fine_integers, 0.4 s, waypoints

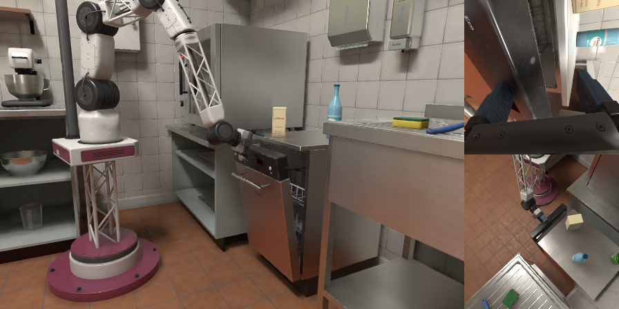R 483 -629 708, 91 -24 -34, 33 -8 94, 94. Camera -487 -1584 951, 64 74 -20, 76 -65 1
48347,-62949,70839,15976,12318,8578,9400

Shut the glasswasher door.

55326,-64913,72183,16147,12403,8547,9400
